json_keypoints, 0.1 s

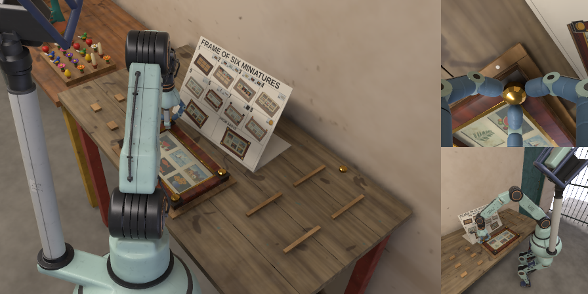R 504 154 42, 0 1 -100, -19 -98 -1, 29, tips 0 -23 131, 19 11 132, -19 12 132. Base. Camera -608 -363 1075, 70 20 -69, 29 -96 1
{"arm": {"points": [503.2, 153.5, 162.0, 508.4, 178.3, 42.2, 499.0, 130.4, 41.8], "thumb": [0.0, -23.1, 131.2], "index": [18.9, 10.8, 131.8], "middle": [-18.8, 11.9, 131.6]}, "base": [0.0, 0.0, 0.000]}

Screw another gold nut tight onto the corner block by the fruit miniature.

{"arm": {"points": [503.8, 153.4, 162.0, 496.7, 178.8, 42.2, 511.0, 130.1, 41.8], "thumb": [0.0, -23.5, 131.1], "index": [20.5, 11.8, 132.9], "middle": [-19.5, 12.4, 131.5]}, "base": [-0.2, 0.1, 0.000]}
